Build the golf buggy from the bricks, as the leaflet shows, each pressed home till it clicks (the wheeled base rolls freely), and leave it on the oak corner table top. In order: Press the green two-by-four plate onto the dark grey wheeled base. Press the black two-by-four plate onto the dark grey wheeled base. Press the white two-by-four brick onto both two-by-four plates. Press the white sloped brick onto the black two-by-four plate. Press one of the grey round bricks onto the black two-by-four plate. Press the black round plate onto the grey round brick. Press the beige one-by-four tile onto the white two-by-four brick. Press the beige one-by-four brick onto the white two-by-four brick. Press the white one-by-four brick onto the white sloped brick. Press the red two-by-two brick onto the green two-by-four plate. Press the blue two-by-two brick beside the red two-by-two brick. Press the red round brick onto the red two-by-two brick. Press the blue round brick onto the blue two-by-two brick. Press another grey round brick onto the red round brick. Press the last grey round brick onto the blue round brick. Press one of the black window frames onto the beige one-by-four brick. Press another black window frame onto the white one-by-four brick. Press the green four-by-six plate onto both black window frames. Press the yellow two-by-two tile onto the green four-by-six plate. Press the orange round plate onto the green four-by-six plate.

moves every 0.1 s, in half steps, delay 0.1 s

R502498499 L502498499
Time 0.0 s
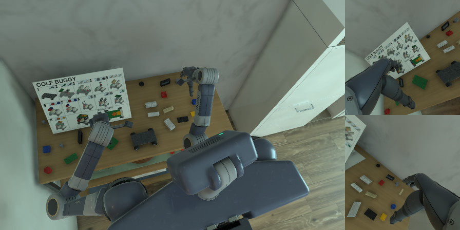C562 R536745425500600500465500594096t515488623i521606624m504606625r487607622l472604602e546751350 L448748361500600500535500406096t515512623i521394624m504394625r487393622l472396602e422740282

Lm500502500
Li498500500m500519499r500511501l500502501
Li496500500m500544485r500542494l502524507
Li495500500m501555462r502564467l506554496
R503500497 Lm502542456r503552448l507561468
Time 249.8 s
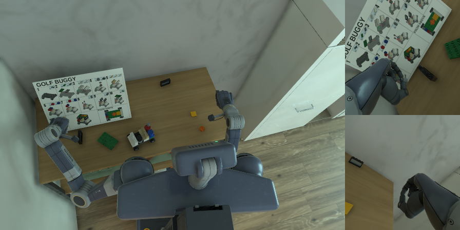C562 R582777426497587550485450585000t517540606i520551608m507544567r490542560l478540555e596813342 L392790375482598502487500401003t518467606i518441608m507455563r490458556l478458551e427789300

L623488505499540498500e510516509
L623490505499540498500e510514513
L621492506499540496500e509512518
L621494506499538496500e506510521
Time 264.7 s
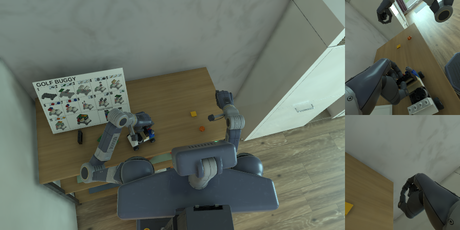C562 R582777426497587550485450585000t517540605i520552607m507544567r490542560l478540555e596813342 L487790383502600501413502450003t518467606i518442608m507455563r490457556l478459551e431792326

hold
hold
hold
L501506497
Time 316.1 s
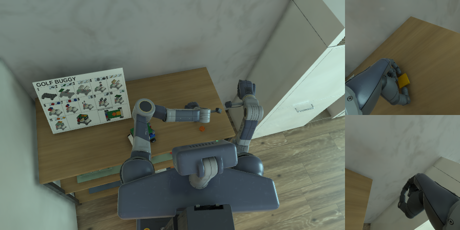C562 R604755428506587550503450587000t517540606i519551607m507544567r490542560l478540555e611797363 L555816421500600500526500403027t516482607i516423608m506457574r490459566l479461560e486746384

L499496498t501499499
L499492498
L499484498e498484501
L497478499
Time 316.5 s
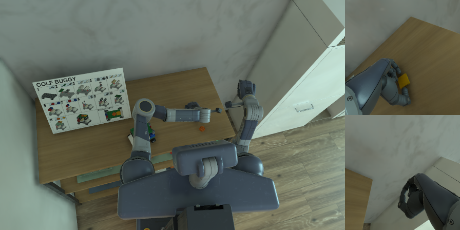C562 R604755428506587550503450587000t517540606i519551607m507544567r490542560l478540555e611797363 L555815421500600500526500403027t516482607i516424608m506457574r490459566l479461560e486746384

L497476499
L499480498
L499488498
hold
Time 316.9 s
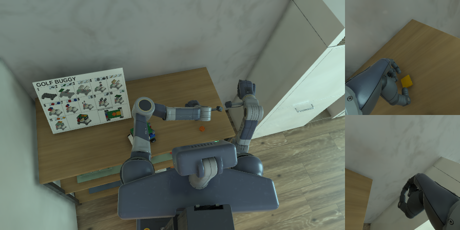C562 R604755428506587550503450587000t517540606i519551607m507544567r490542560l478540555e611797364 L555810421500600500526500403027t516482606i516424608m506457574r490459566l479461560e486742384

hold
hold
L499512496t500495500i500505500
L499526496
L499526498i501505500
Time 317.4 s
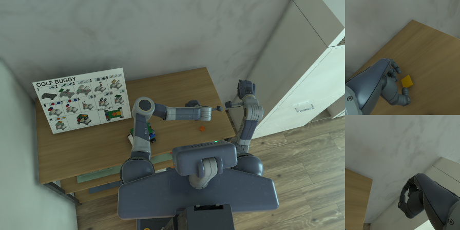C562 R604755428506587550503450587000t517540606i519551607m507544567r490542560l478540555e611797364 L555812421500600500526500403024t516480607i516426608m506457574r490459566l479461560e486744384

L499518498i501505500
L499508498t501499500i501505500
Lt500501500i500505500
Lt500504500i501505500
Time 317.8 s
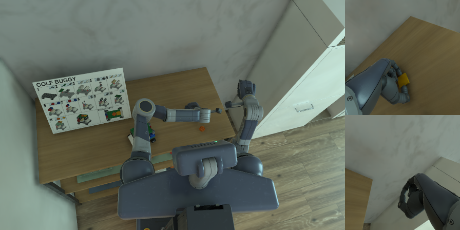C562 R604755428506587550503450587000t517540606i519551607m507544567r490542560l478540555e611797364 L555816421500600500526500403018t517477607i517432608m506457574r490459566l479461560e486746384

Lt500499499i500501499
Lt500495499i500502499m500500498r500500498l500500498
Li500502498m500500497r500500497
Li500504499m500500497l501500497
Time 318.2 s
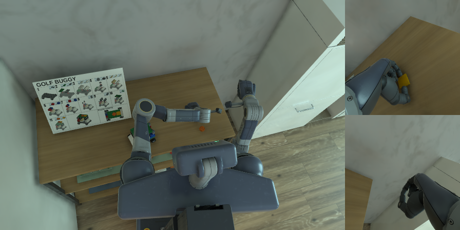C562 R604755428506587550503450587000t517540606i519551607m507544567r490542560l478540555e611797364 L555816421500600500526500403016t517477606i517434608m506457573r490459565l479461559e486746384

L497492499i501505498m500500497r500500497
L497482497m500500497r500500497l501499498
L494464496i501505498m500500497l500500498e494478500
L488444492500502500500m500500497r500500497l500500498e485464500
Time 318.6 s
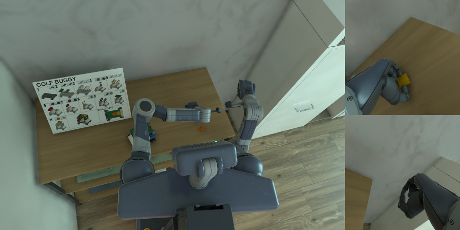C562 R604755428506587550503450587000t517540606i519551607m507544567r490542560l478540555e611797364 L555813421500600500526500403016t517476607i517434608m506457569r490460561l479460556e485743384

L471426481500514500500e449454496
L450416470500528500500m500500497r500499498l500499498e418448489
L428418460500536500500
L413430448500542500500
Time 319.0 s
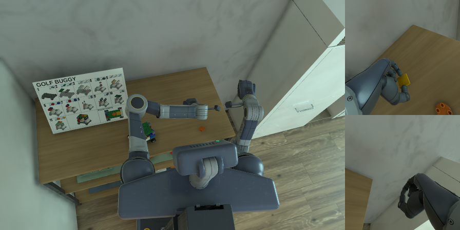C562 R605755428506587550503450587000t517540606i519551607m507544567r490542560l478540555e611797363 L549799418500600500515500401016t517476607i517434608m506457566r490459559l479460554e475735383

L404444441499546498500m500499499r499499499l500499499e356468441
L399456439497548499500e354478420
L396466438498548501500e357492399
L394472439500548500500
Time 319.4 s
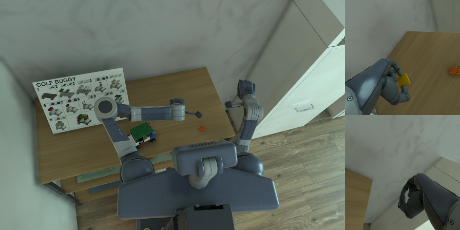C562 R604755428506587550503450587000t517540606i519551607m507544567r490542560l478540555e611797363 L525785404500600500477500403016t517476607i517434608m506456564r490458558l478459552e437727364

L393478437500548500500
L393486437498548501500
R501500497 L391492437498550501500
L392496439497550499500
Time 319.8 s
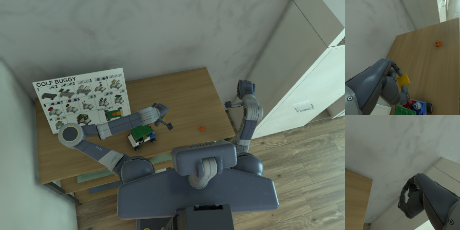C562 R604754428506587550503450587000t517540606i519551607m507544567r490542560l478540555e611797363 L505781392499600500448500415016t517476607i517434608m506456564r490458558l478459552e418732340

L399502441499550498500e475572361
Re504498500 L410508445500548500500
L432514458500536500500
L456518475497524499500
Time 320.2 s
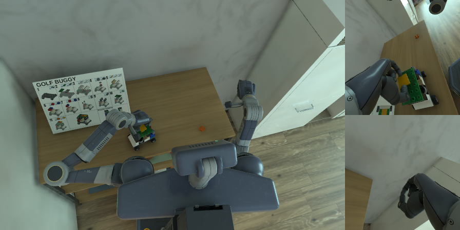C562 R604755427507587550503450587000t517540606i519551607m507544567r490542560l478540555e611798363 L480782378500600501418500442016t517476607i517434608m506456564r490458558l478459552e411751305

L479512489497512499500
L494504496500504500500
L501500497
R501498497
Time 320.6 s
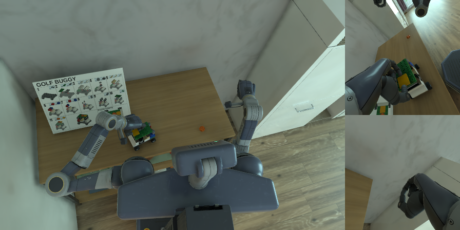C562 R604755428507587550503450587000t517540606i519551607m507544567r490542560l478540555e611797363 L476784376500600501414501449016t517476607i517434608m506456564r490458558l478459552e411754303

L501500497498500501500
hold
L500498500496500500500
L500498500489498500500
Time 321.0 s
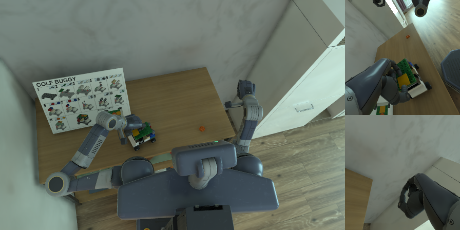C562 R604755428507587550503450587000t517540606i519551607m507544567r490542560l478540555e611797363 L476785375500600500414500449016t517476607i517434608m506456564r490458558l478459552e411753303

L500500500485498500500
L500500500485498500500e496478523
L502498499489498500500
L502500499
